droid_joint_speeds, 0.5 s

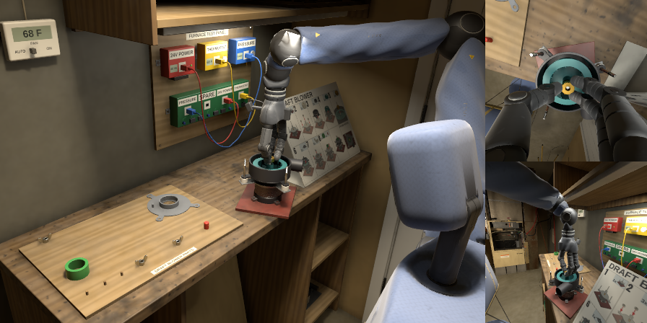R joints 162 38 -142 111 -75 48 -141, 628 -332 155, 0 0 -100, 26 -97 0, 12, tips 0 -18 176, 15 17 178, -15 17 177. Torso joints 359. Base. Camera -30 583 654, 58 -70 -42, -75 -65 4

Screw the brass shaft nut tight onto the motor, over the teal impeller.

[-0.04, 0.03, 0.06, -0.01, -0.06, -0.02, 0.53, 1.00, 0.000, 0.007, -0.003, 0.000, -0.007, -0.004, 0.000, -0.005, -0.001, 0.000, 0.000, 0.000, 0.000]
